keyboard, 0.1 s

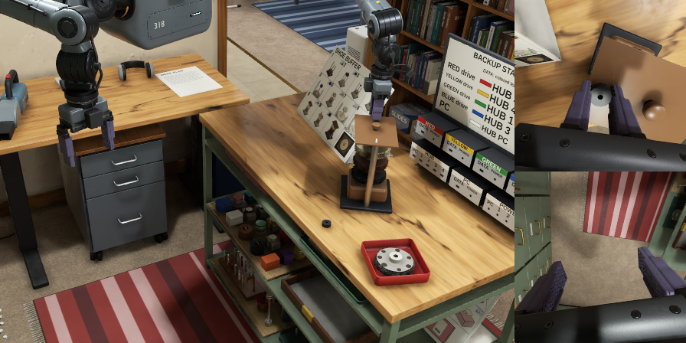R -353 704 1163, 0 100 0, 67 0 74, 94. L 392 841 1660, -1 100 0, 3 0 -100, 26. Base. Camera 1099, 2 54 84, 100 -3 0

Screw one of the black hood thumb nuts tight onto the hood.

L> e13 x26
